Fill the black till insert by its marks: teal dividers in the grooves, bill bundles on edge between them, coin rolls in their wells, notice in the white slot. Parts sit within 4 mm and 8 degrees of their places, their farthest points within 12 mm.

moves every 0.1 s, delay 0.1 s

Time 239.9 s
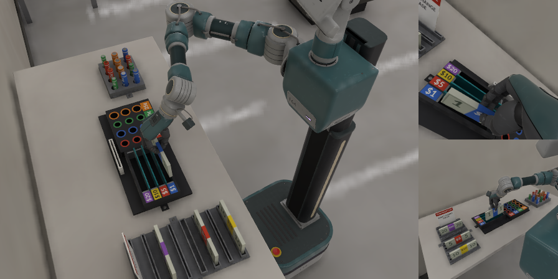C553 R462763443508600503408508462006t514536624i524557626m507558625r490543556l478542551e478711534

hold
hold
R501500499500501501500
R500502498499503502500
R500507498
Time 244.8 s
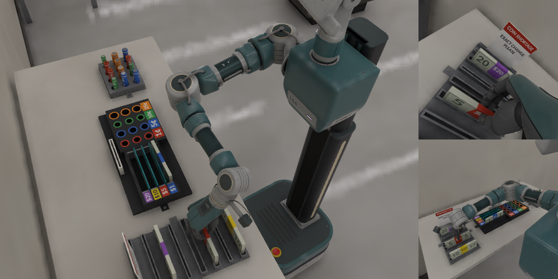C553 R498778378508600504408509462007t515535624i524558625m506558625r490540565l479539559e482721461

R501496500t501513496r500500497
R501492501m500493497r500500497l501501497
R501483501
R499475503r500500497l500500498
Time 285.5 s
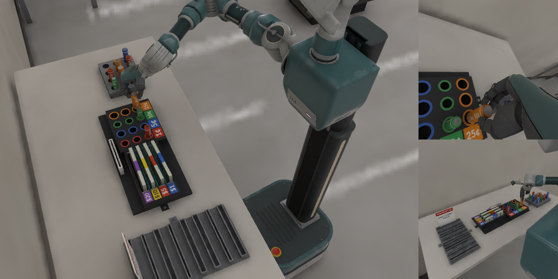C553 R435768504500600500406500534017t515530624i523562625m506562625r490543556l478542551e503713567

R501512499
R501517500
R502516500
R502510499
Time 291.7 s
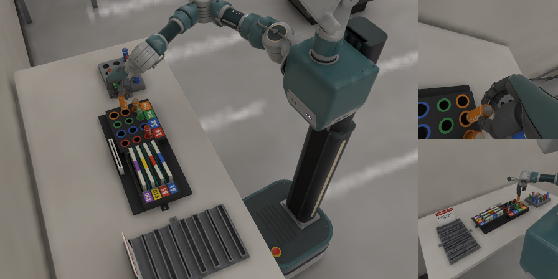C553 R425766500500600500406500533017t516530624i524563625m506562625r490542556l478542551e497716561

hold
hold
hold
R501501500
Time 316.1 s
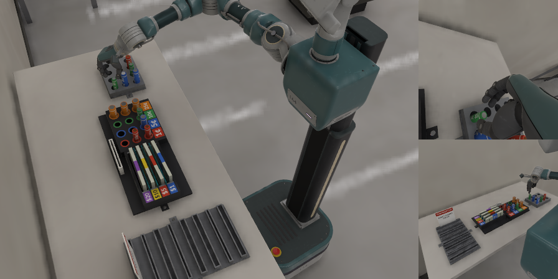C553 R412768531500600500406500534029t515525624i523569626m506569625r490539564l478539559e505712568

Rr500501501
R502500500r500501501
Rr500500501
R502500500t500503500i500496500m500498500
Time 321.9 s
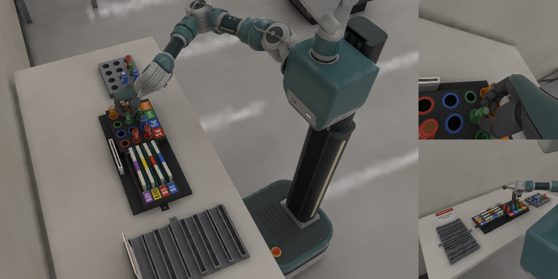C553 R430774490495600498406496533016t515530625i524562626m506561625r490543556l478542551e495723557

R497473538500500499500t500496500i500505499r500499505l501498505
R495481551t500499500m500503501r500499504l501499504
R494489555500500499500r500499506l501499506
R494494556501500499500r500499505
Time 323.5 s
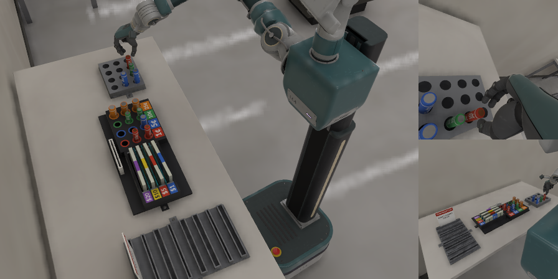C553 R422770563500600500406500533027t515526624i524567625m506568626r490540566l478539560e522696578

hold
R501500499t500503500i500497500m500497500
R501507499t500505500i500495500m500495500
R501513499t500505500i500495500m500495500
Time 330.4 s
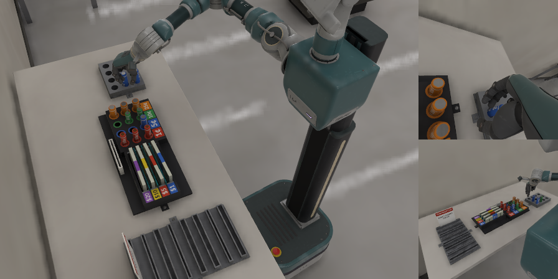C553 R426765525500600500406500533025t515527624i524567625m506567625r490540566l479539559e513704574

R498502559
R498505556
R499513541
R500518526
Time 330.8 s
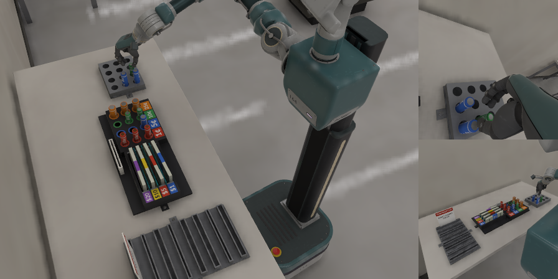C553 R426766546500600500406500533025t515527624i524567625m506567625r490540566l478539559e520696577

R501514511
hold
hold
hold
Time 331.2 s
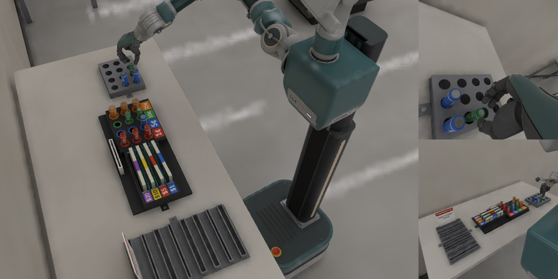C553 R425772553500600500406500533025t515527624i523567625m506567625r490540566l478539559e521694577

hold
R501507499t500503500i500498500m500497500
R500514500t500505500i500496500m500495500
R501515500i500496500m500495500
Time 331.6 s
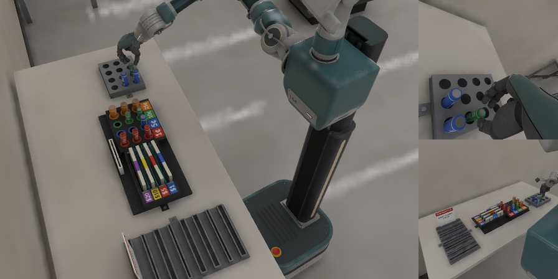C553 R425774553499600500406499533021t515529624i524565625m506564625r490540566l478539559e520695577

R501511499t500504500i500496500m500495500
R502506499t500504500i500496500m500495500
Rt500504500i500496500m500495500
R501500500t499500500i500495500m500499500
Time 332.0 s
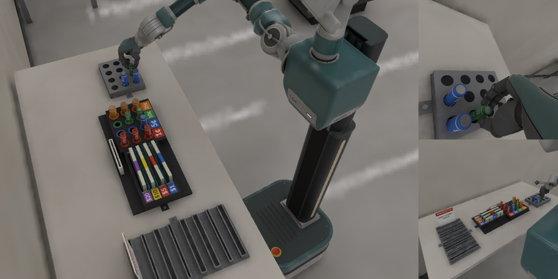C553 R425778553499600500406499533013t516532625i524561625m506560626r490540566l478539559e519696577

Rt500504499i500499500m500498499
Rt500510497i499497499m500496498r500500498l501500498
R502499499t502515495i499496498m499494497r500500497
R502496499t501511497i499496498m499496498l501500497
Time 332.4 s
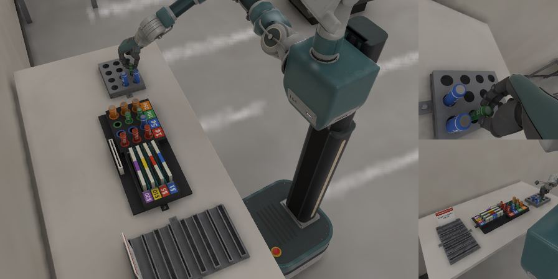C553 R425778553499600500406499533011t515533624i524560626m507559625r490540565l479539558e519696576

R501491500t501511497i499495498m500494498r500500497
R501481500i499494498r500500497l501500498
R501470498l500500498e507497503
R501458493r500500497l500500498
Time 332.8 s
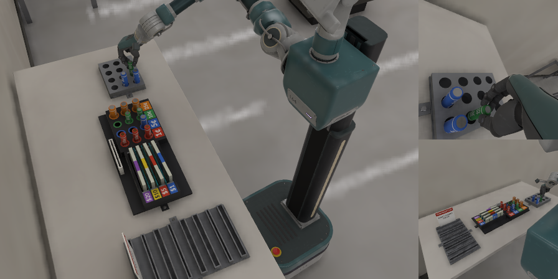C553 R425773553500600500406499533011t516534624i524561625m507558626r490540561l479539556e520695577

R500452486t501513496i499493498m499494497l500500498
R499459471t501514496m499493497r500501497l500501498
R498473456l500501498
R497487446t501515495r500501498
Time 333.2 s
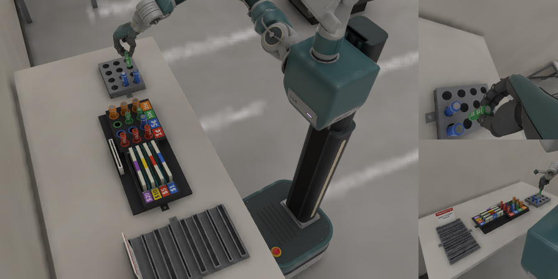C553 R425756545499600500406499533010t516534624i524560625m506558625r490541558l479540553e522695577

R497495443i498492497r500501498l500501499
R497498441l500501499
R498498442
R498498442r499502499
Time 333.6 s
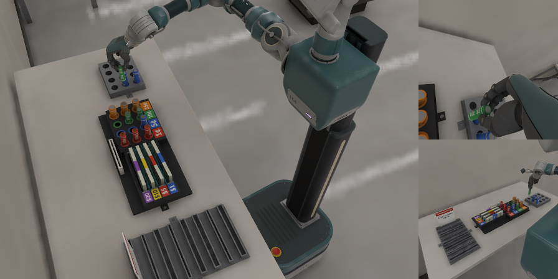C553 R422754522500600500406500533010t516534624i523560625m506558625r490542556l478541551e510706572

R498498443
R498500443
R498505445
R499516452
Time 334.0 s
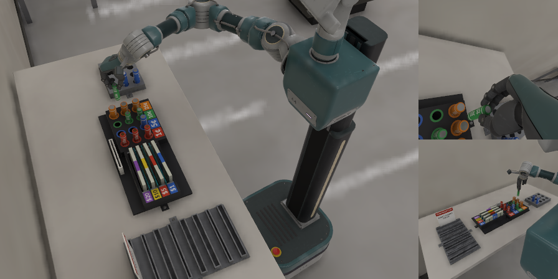C553 R421754499500600500406500533010t516534624i523560625m506558625r490543556l478541551e495721558

R499527463
R500532479
R501529491t500514496
R502517498
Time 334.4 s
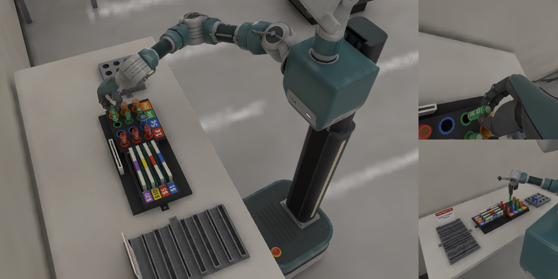C553 R420765486500600500406500534010t516534624i523560625m506558625r490543556l478541551e488729547

R502506499
hold
hold
R502502500
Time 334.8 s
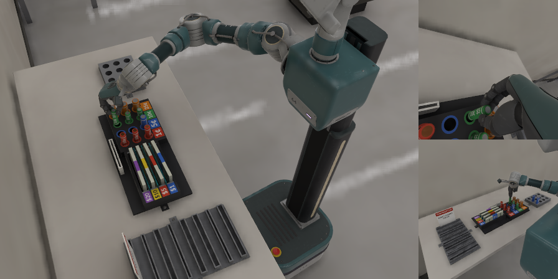C553 R420768485500600500406500533010t515534625i523560625m506558625r490543556l478541551e489731547

R503506501
R503513501
R502518500
R502517500
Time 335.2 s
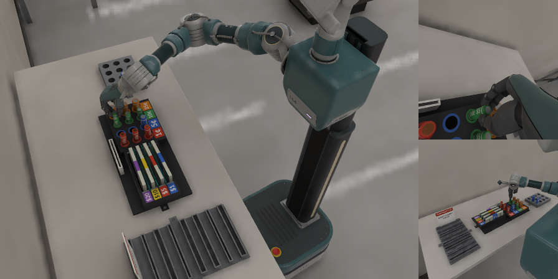C553 R420773486500600500406500533010t515534625i523560625m506558625r490543556l478541551e490731547

R501510499
R502504500
hold
hold
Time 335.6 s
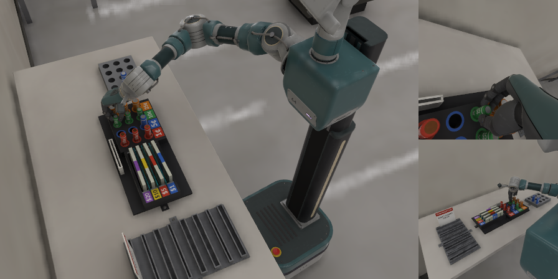C553 R420777486500600500406500534010t515534625i523560625m506558625r490543556l478541551e490733547

hold
R501500499t500511497i499494499m500495498
R501501499t500504499i500498499m500498499
Rt500499500i500501500m500501500
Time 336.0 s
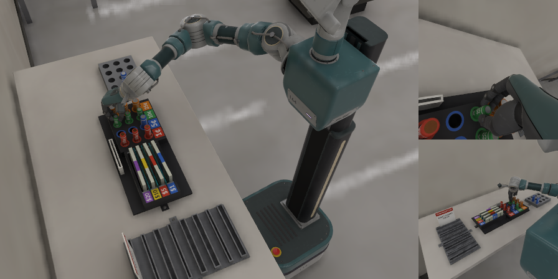C553 R420777486500600500406500534010t515534625i523560626m506558625r490543556l478541551e490733547

R501499500t500499500
R502489500t500498500i500502500m500502500
R502477502t500498500i500503500m500503500
R501466513t500494500i500506500m500507500r500499501l500499501
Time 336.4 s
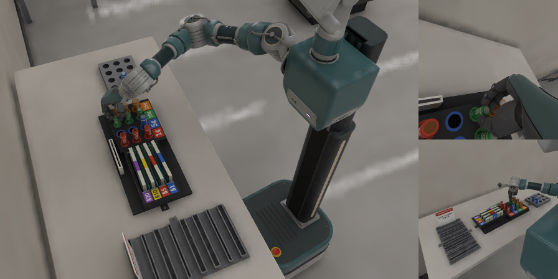C553 R420773486500600500406500533016t515531625i524563625m506561625r490543556l478541551e490732548

R501463526t500493500i500507500m500508500r500499502l500499504
R501472540i500504500r500498506l500499503
R501485548r500499504l501499505
R500494552r500499506l501499504
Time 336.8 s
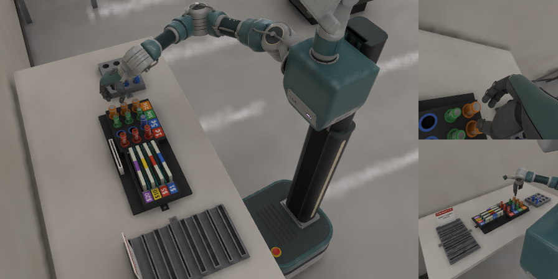C553 R420762498500600500406500533029t515525625i524569625m506568625r490541560l478540554e493725554

R500497552r500499505l501499504
R500499552r500499503
R501501552r500500502
R501505552
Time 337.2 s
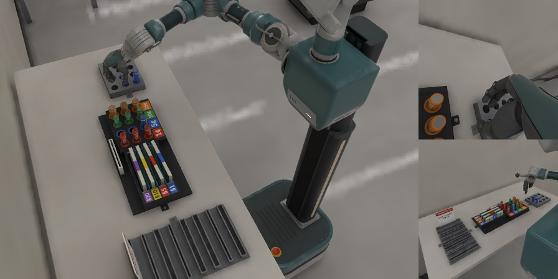C553 R420762520500600500406500533029t515524625i524569625m506569625r490540565l478539559e504714567

R501509549l500500501
R501515535
R501518520
R501513508
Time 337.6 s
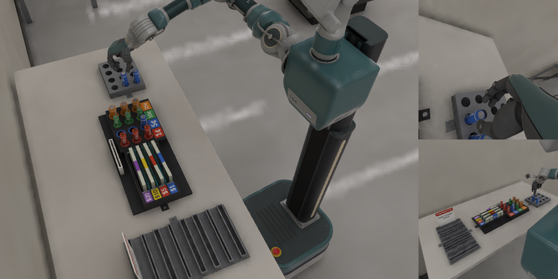C553 R420768538500600500406500533029t515524625i524569625m506569625r490540566l478539560e513703574

R501504502
hold
hold
hold
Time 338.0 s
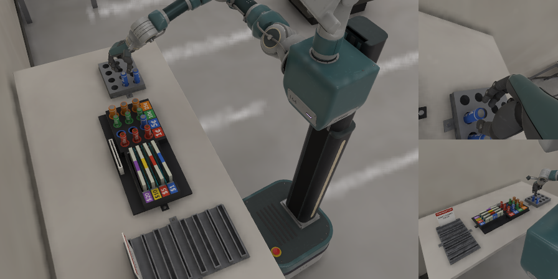C553 R420769538500600500406500533029t515524625i524569625m506569625r490540566l478539560e513702574

R502507499t500505500i500497500m500497500
R502514499t500507500i500495500m500495500
R502516499i500495500m500495500
R501511500t500506500i500495500m500495500
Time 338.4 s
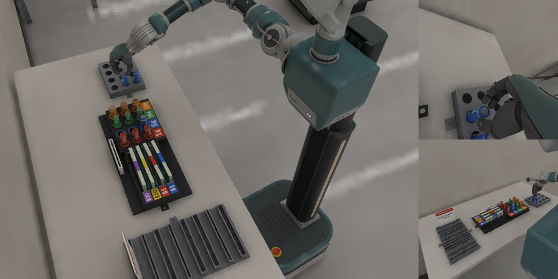C553 R420773538500600500406500533021t515529625i524565625m506565626r490540566l478539560e513703574

R501506500t500506500i500495500m500495500
Rt500501499i500495500m500494500
Rt500506498i500499499m500498499
Rt501512496i499497498m500497497r500500498l501500498
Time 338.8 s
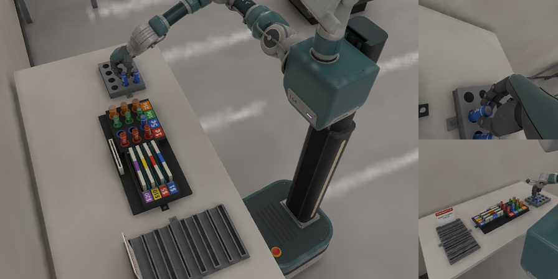C553 R420775538499600500406499533016t515530625i524561626m506561626r490540566l478539560e512704573

Rt501518495i499495498m500495497r500500497
Rm500494497l501501497
R502496499t501515495i499493498m500493497r500500497
R502491499r500500497l501501497
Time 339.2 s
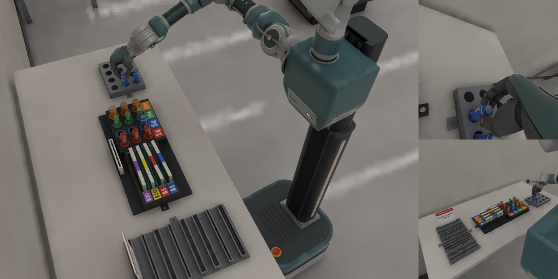C553 R420775538500600500406500533014t515533624i524562625m506562625r490540563l479540557e512704573

R501481499
R502471496t501514496r500500497l500500498
R505463483l500500498
R509462468
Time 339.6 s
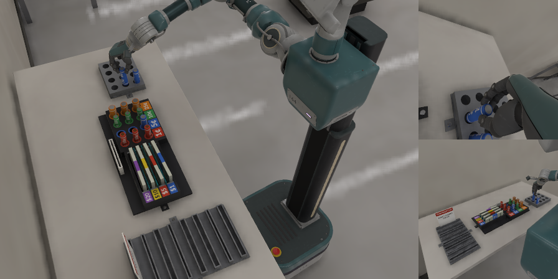C553 R420767537499600500406499533014t515533624i524562625m507562625r490540560l479540554e513703574

R512469455r500501497l500501498
R513478450
R514484447
R514486446r500501499l500501499
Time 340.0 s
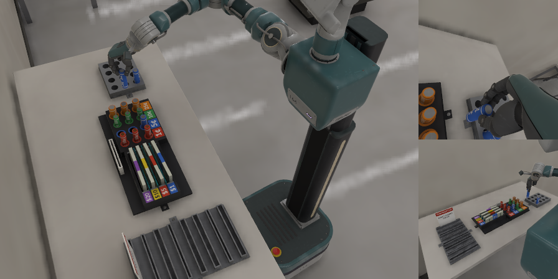C553 R425756519500600500406499533014t515533625i524562625m507562625r490541557l478541552e509708571

R515488445e471526472
R515490445
R515494445r500501499
R515502447
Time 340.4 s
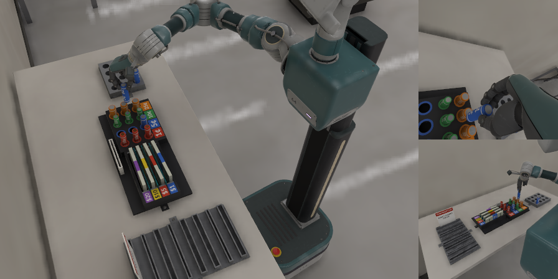C553 R430752496499600500406499533014t515533625i524562625m507562625r490542556l478542551e497719560

R513515455
R510526467
R507531482
R504529494
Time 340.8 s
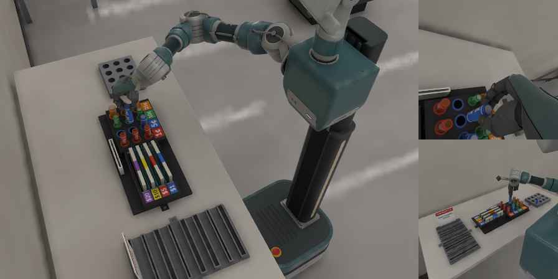C553 R434759480500600500406500533014t515533625i524562625m507562625r490543556l478542551e488728547

R502518500
R501506500
hold
hold
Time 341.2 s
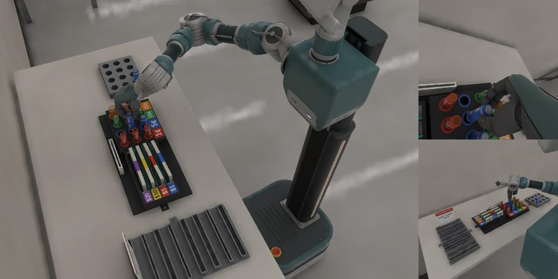C553 R434766479500600500406500534014t515533625i524562625m507562625r490543556l478542551e489731547

R502502499
R502506499
R502513499
R502518500
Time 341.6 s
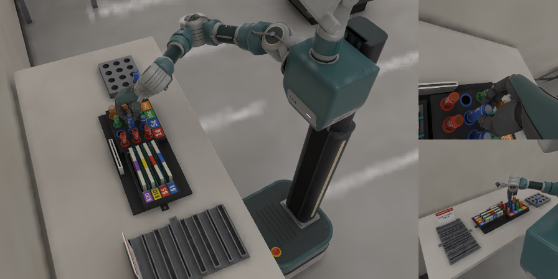C553 R434768479500600500406500533014t515533625i524562625m507562625r490543556l478542551e489731547

R502517500
R502510500
R502504499
hold
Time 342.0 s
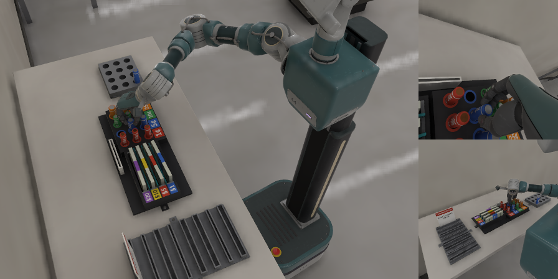C553 R434774479500600500406500534014t515533625i524562625m507562625r490543556l478542551e490733547

hold
hold
R501500500t501507498i499496499m500496499
Rt500501500i500500501m500499500
Rt500499500i500501500m500501500
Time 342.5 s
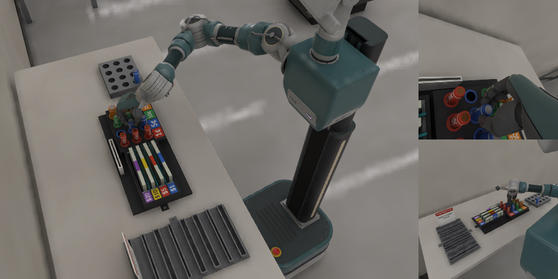C553 R434774479500600500406500533015t515532625i524562625m507562625r490543556l478542551e490733547

R501499500t500499500i500502500m500502500
R501489500t500498499i500503499m500503499
R501478502t500498500i500503500m500503500
R501471515t500493500i500505500m500505500r500500503l501498502
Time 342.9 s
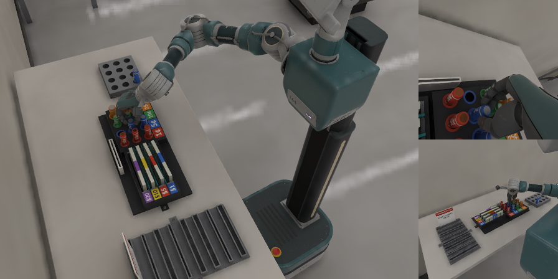C553 R434772479500600500406500534020t515530625i524565625m507565625r490543556l478542551e490733547

R500471530t500495500i500503500m500503500r500499504l500499503
R499480543r500498507l501498506
R498491549l500499504
R498497551r500500504
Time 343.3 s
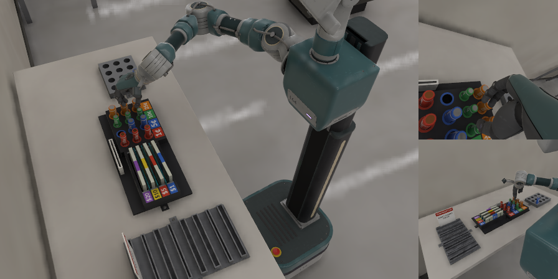C553 R434762495500600500406500533028t515525624i524568625m507568625r490541562l479540557e497722560

R498498551r500500502l500500502
R498498551r500500502
R498498552
R498498552r500500502l501500501
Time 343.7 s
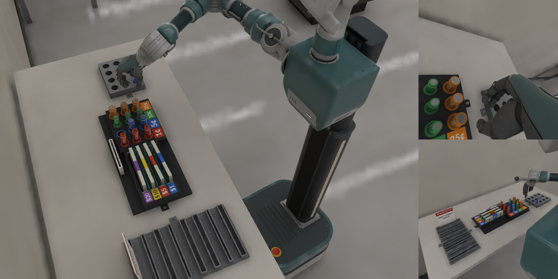C553 R433762514500600500406499533028t515525624i524568625m507568625r490541565l478539558e507711570

R498500552
R498504550
R498508547l500500501
R499515534
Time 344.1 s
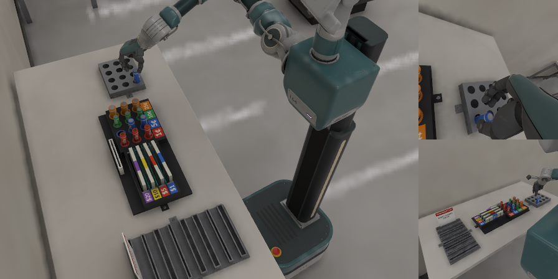C553 R432763535500600500406500533028t515525624i524568625m507568625r490541566l479539559e519696576

R500518519r500499500
R501513506
hold
hold
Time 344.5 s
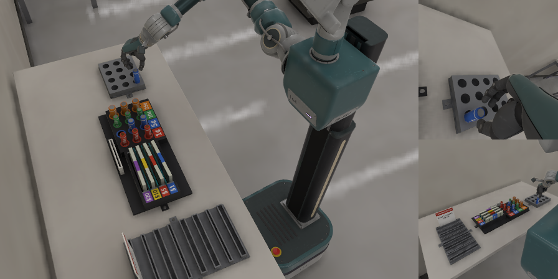C553 R431769542500600500406500533028t515525624i524568625m507568625r490540566l479539560e521692577

hold
R501507499t500503500i500498500m500498500
R501514500t500505500i500496500m500496500
R501516500t500505500i500496500m500496500
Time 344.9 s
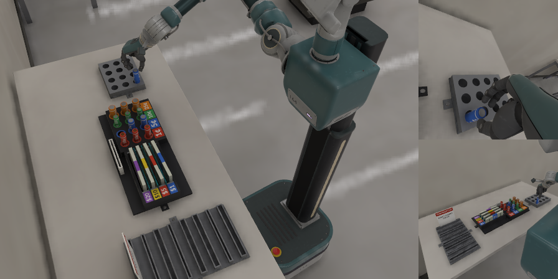C553 R431771542499600500406499533026t515526624i524567625m507567625r490540566l479539560e521693577

R501511500t500505500i500495500m500496500
R502506499t500504500i500495500m500496500
R502502499t500505500i499495500m500496500
Rt500500499i499500500m500495500
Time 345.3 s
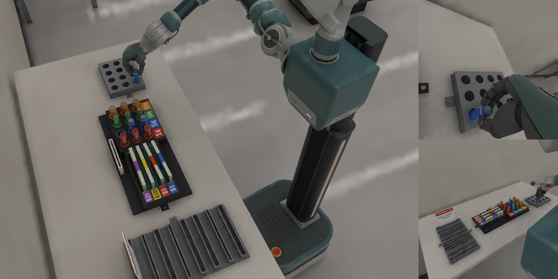C553 R431775542499600500406499533017t515531625i524562626m507563625r490540566l479539560e520694576

Rt500505498i499498499m499498499r500500499l500500499
Rt501511496i499495498m499497498r500500497l500500497
Rt501514496i499494498m499496498
R501496500t500511498i499495499m500497499r500500497l501500497
